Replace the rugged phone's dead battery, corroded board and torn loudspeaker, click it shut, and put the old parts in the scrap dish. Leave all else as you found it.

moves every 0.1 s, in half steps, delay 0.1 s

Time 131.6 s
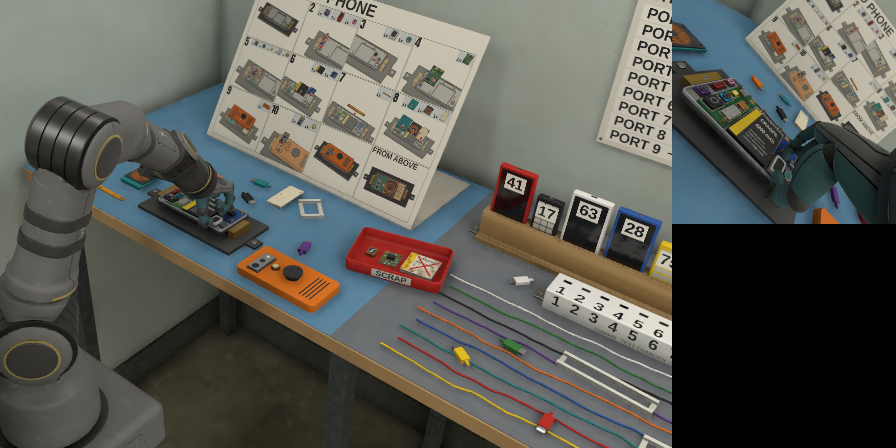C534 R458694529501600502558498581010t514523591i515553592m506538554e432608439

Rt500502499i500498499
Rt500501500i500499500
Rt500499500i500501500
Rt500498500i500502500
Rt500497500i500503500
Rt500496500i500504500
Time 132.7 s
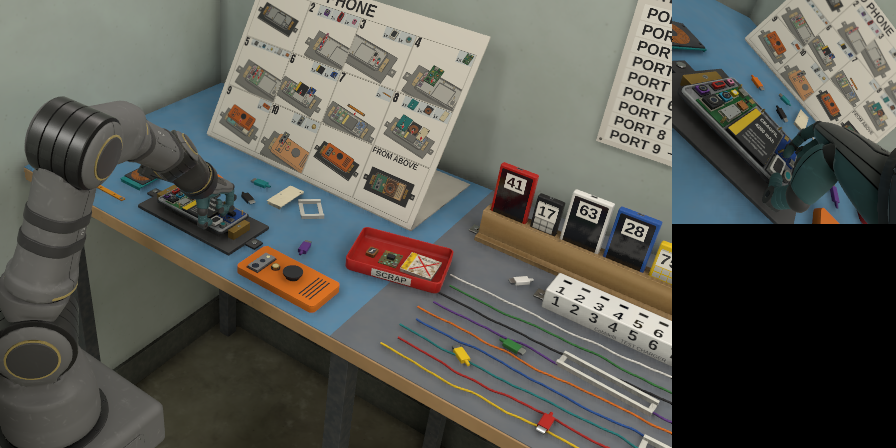C534 R459694529501600502558498581015t514520591i514559592m506538554e432608439

hold
R502492499
R502482499
R497464503i500499500
R491450508i500500499m500499504
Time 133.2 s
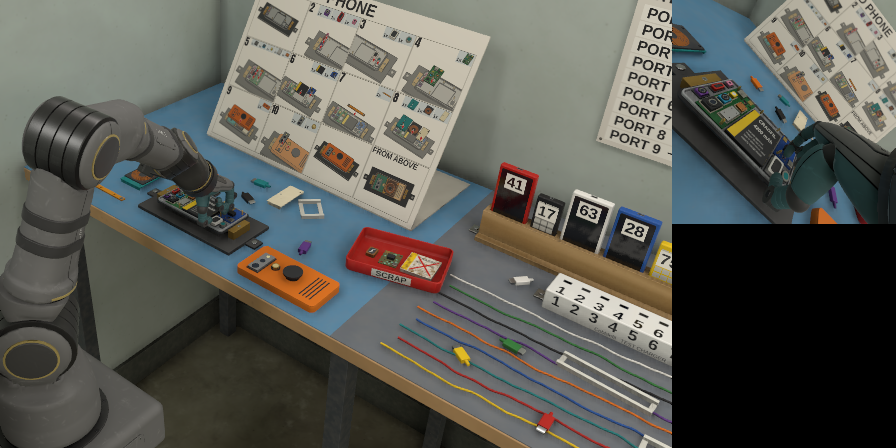C534 R458691529501600502558498581015t514520591i514559592m506538554e431607438

R476444515498500501500i500500499m500500505
R456452522m500500505
R434466536497500503500m500500505
R413482548495500504500t500500499
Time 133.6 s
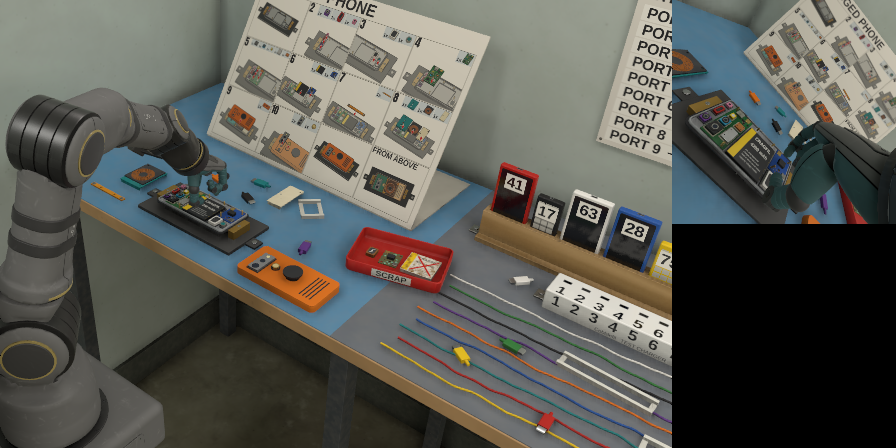C534 R452683532501600501558499581015t514520591i514559592m506537560e427606437

R396494556495500504500e535518546
R391498560495500504500
R387500561495500504500
R387500561495500504500
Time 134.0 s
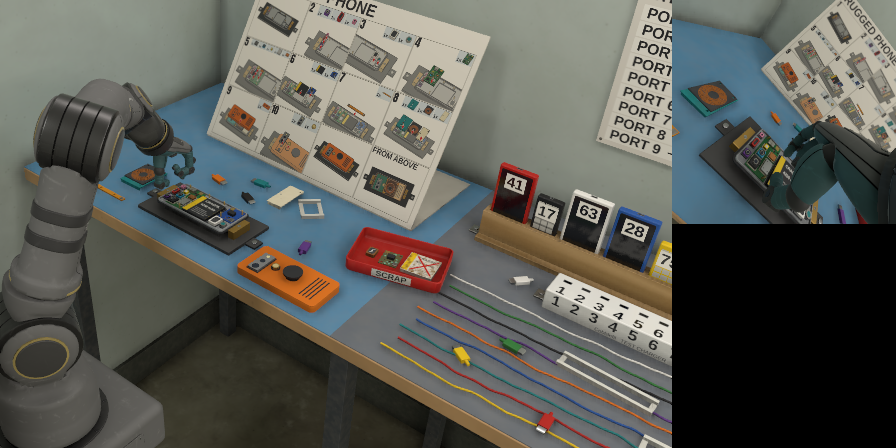C534 R433682542498600498558503581015t514520590i514559591m506537562e433610446

R387502561495500504500
R387504561495500504500
R395516557495500504500
R407534550
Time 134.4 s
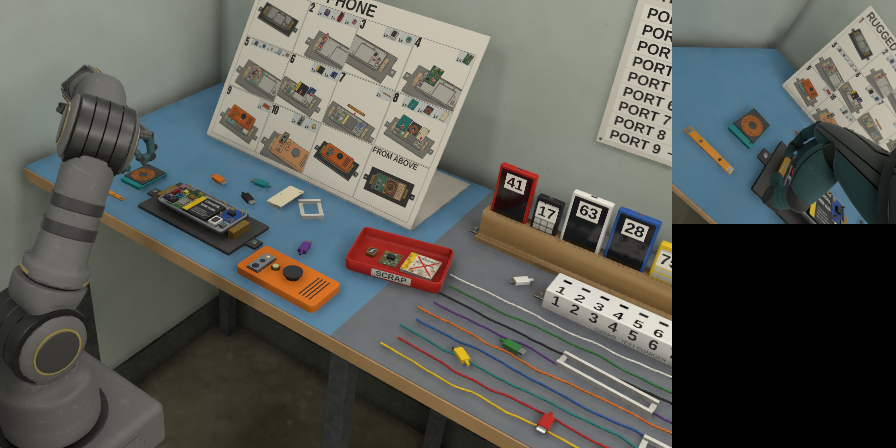C534 R414683553496600494558507581015t514520590i514559591m506537562e432617461

R426554539497500503500e483548568
R450568528e487544554
R471568516
R488556507
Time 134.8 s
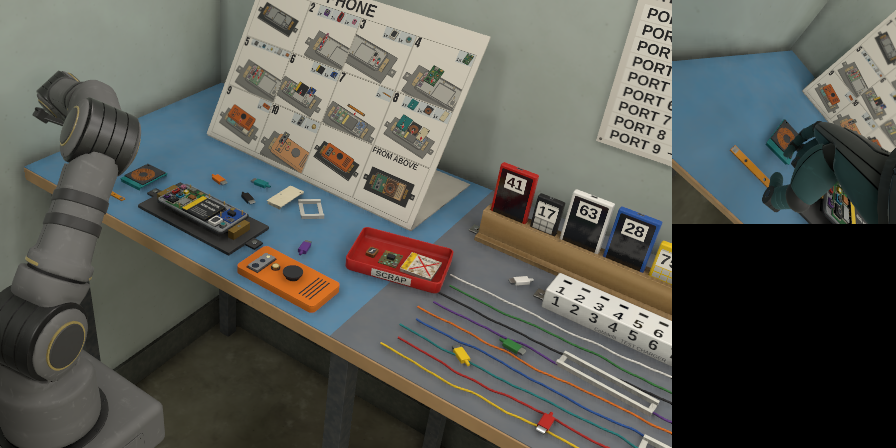C534 R403694558496600492558509581015t514520590i514559591m506537562e429625472

R494536502
R500518500
hold
hold
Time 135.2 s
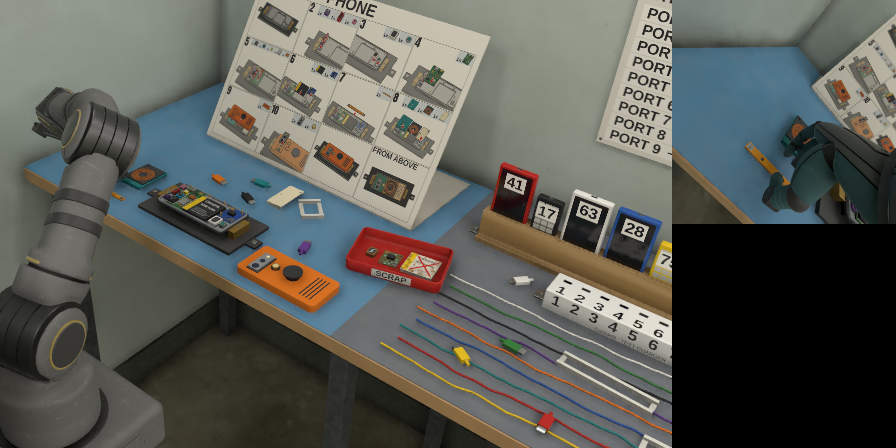C534 R403698559495600493558508581015t514520590i514559591m506537562e428626473

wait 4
R503498497
hold
hold
hold
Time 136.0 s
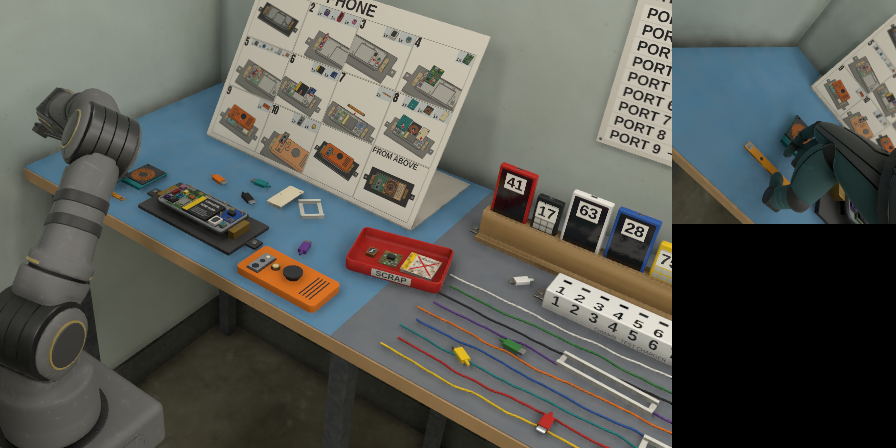C534 R403698558495600493558508581015t514520590i514559591m506537562e429626473

R500508500t500502500i500497500
R497516500500500503500i500498500
R497520500t500504499i501496499m500500498
R500516500t500501500i500499500m499500500
R502510499t500501499i500498499
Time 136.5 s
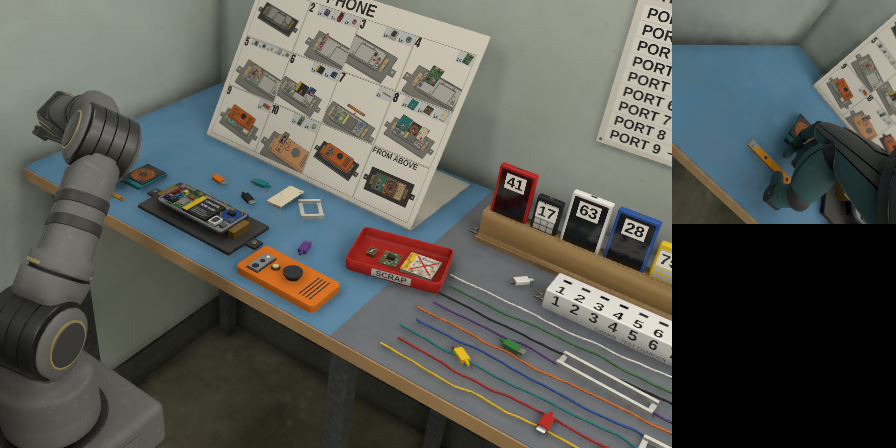C534 R402701558494600493558509581011t514523590i515556591m506537561e429627474

Rt500500501i500500501
Rt500501500i500499500
Rt500503499i500496499m500500498
Rt500500501i500500501m500500501
Rt500499501i500501501
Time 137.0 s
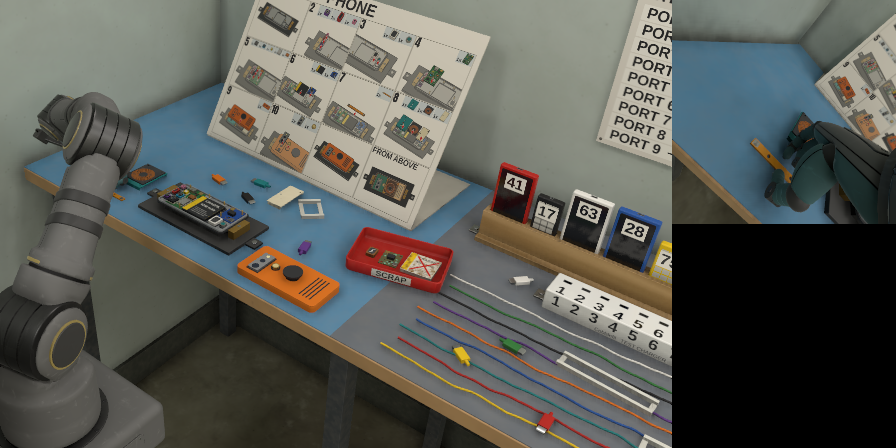C534 R402702558494600493558509581009t514524590i515554591m505536562e429627474

Rt500499501
Rt500502500i500498501
Rt500505500i500496501
hold
R502504499i500495500
Rt500502500i501495500
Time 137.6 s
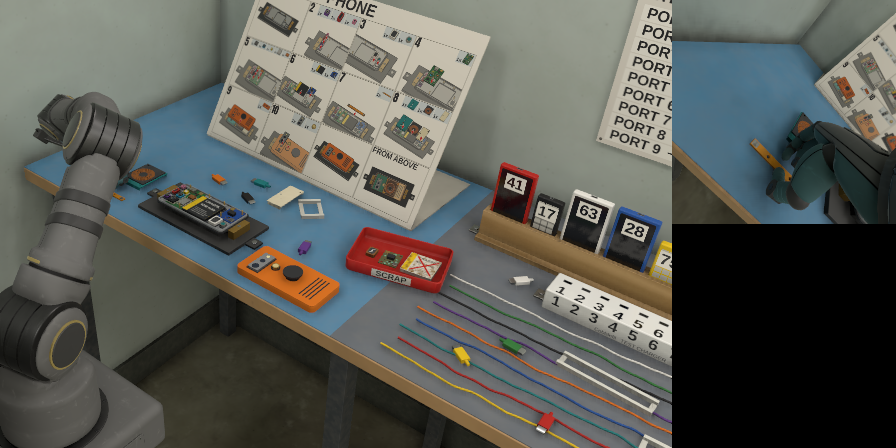C534 R402701559494600493558509581004t514528591i515552592m505536562e429627474

Ri501495500
Rt500496500i501495500
Rt500496500i500495500
Ri500495500
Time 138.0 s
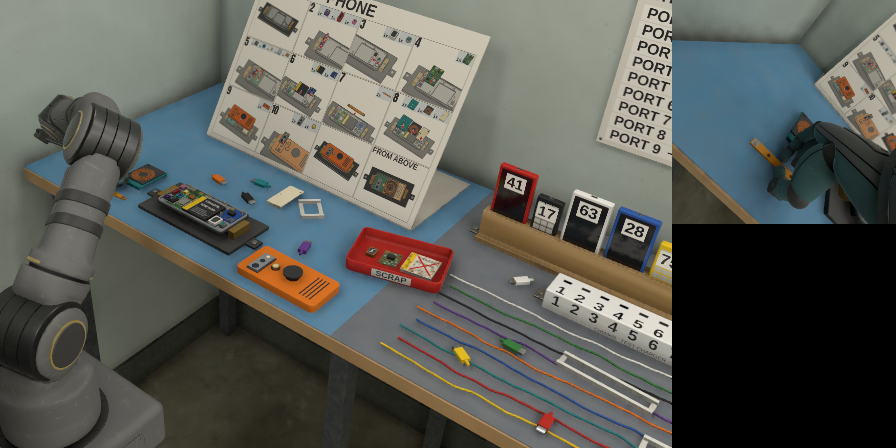C534 R403702559494600493558509581002t514527591i516547592m505537563e429627474

Rt500501500i500499500
Rt500504499i500498499m500500499
Rt501506498i501497498m500500497
hold
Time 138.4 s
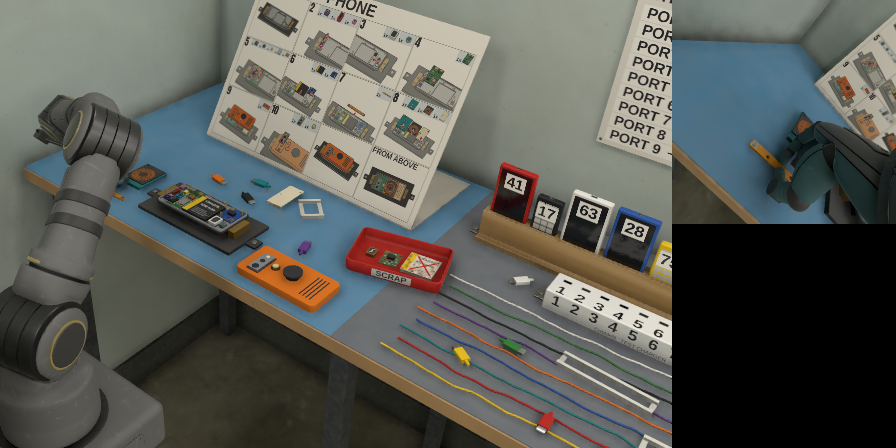C534 R403702558494600493558509581001t514527590i516545591m505537561e429627474

R499496498m500500497
R499490498m500500497
R500480500
R503474500i500496498m500500497
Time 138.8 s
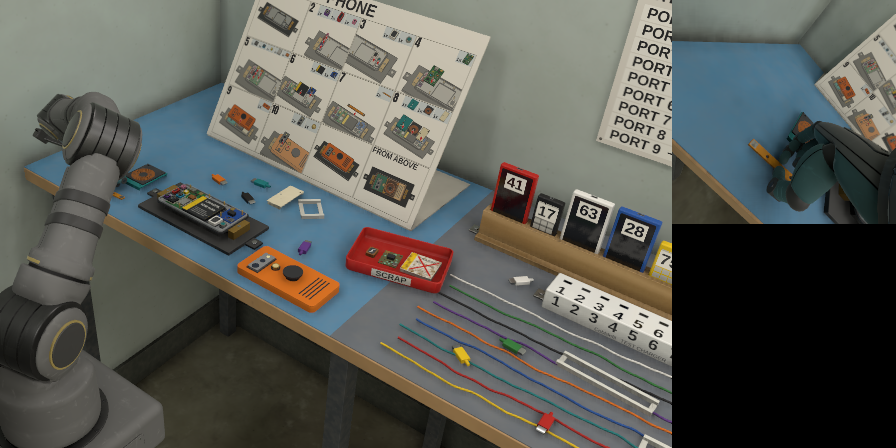C534 R402701558494600493558509581001t515528590i516545591m505537558e429627474

R504464499
R509452498
R519440495m500501498
R532434492
